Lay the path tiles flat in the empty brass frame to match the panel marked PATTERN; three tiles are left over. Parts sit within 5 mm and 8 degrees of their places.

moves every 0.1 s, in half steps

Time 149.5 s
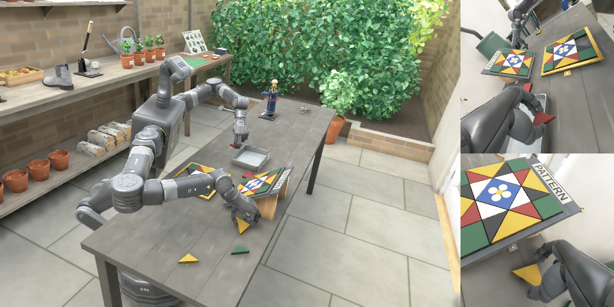C528 R527694480500600500599500514052t515513624i524581626m506580625r490540566l479540559e432642445 L524680613499600500484500599021t515473624i524437626m506436625r490458556l478459551e485632705

R490524500t500505500i500496500m500495500 L618512499501428498500
R497516501t500504500i500495500m500499500 L574506498499454497500
Rt500504500i500495500
R499502502t500504500i500494500m500502500 Lt501486496i498509497m500507497r500499499
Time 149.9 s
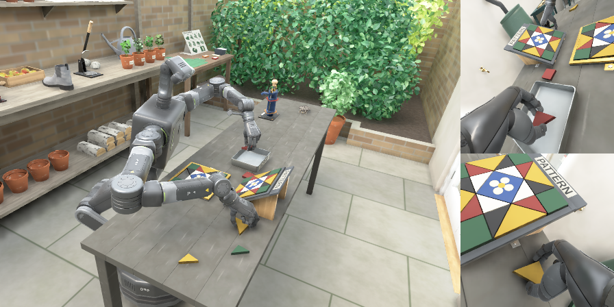C528 R527697480500600500599500514044t515518624i524576626m506578625r490540566l479540559e431642445 L537682613500600500459500591021t515473624i524437626m506436625r490458556l478459551e489630702

Rt500504500i500494500
Rt500504500i500494500 L499498502
Rt500504500i500493500
Rt500499500i500493499
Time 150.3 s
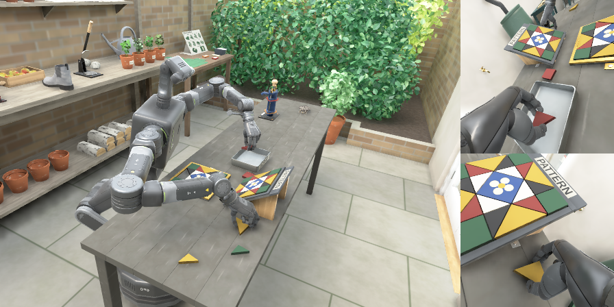C528 R527697480500600500599500514039t515521625i524572626m506579625r490540566l479540559e431642445 L537682613500600500459500591022t515474624i524438626m506437625r490457556l478459551e489630702

R497498501t500504500i500496499m500497500
R497490501t501510498i499495498m500495499r500500497l500500498
R498478499t501516497i499495499m500493499
R507464490500502500500i499494499r500500497l501500497
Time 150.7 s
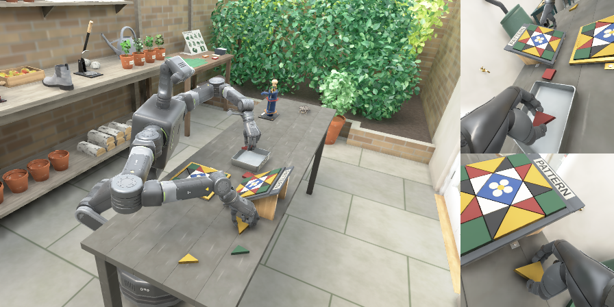C528 R527695479500600500599500514037t515522624i524570626m506578625r490540563l479540558e431642445 L537682613500600500459500591022t515474624i524438626m506437625r490457556l478459551e489631702

R516454477500506500500t501515497i499492499m500493499r500500497
R534442451500512500500t501514497m500492498r500500497l501500498
R550440428500518500500i499492498r500500497l500500498
R560456410500520500500r500500497l500500498e540484501
